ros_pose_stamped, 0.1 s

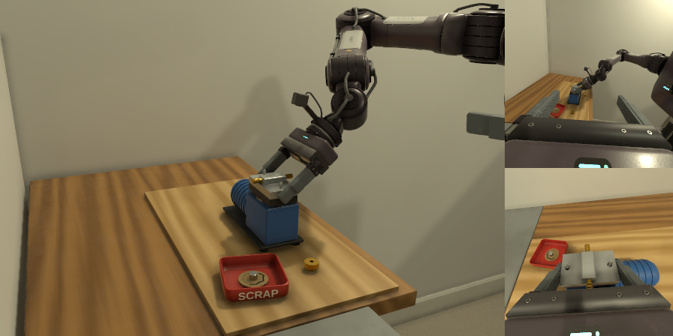R 570 -244 118, 76 -3 -65, -4 -100 0, 94. L 512 173 334, -3 -99 -10, -100 2 7, 110. Base. Camera 963 470 434, -42 -85 -33, -90 44 1
right_pose: {position: {x: 0.5697, y: -0.2437, z: 0.1175}, orientation: {x: 0.907, y: -0.019, z: 0.420, w: 0.007}}
right_gripper: {position: 0.0936}
left_pose: {position: {x: 0.5122, y: 0.1727, z: 0.3341}, orientation: {x: 0.536, y: -0.514, z: 0.448, w: 0.498}}
left_gripper: {position: 0.1100}
base: {forward: 0.0000, left: 0.0000, turn_left: 0.000}

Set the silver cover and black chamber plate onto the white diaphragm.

right_pose: {position: {x: 0.5695, y: -0.2438, z: 0.1166}, orientation: {x: 0.907, y: -0.019, z: 0.420, w: 0.008}}
right_gripper: {position: 0.1082}
left_pose: {position: {x: 0.5125, y: 0.1727, z: 0.3339}, orientation: {x: 0.536, y: -0.514, z: 0.448, w: 0.498}}
base: {forward: 0.0001, left: -0.0001, turn_left: 0.000}
